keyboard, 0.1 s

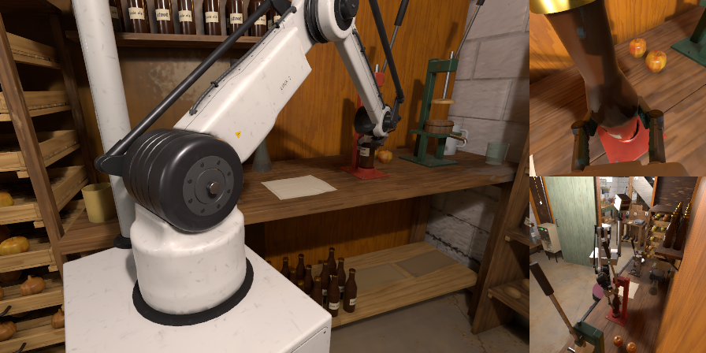R 442 255 1144, 10 58 81, 99 0 -13, 57. Base. Camera 378, -1 32 95, 100 2 0

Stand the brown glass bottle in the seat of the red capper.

> x10
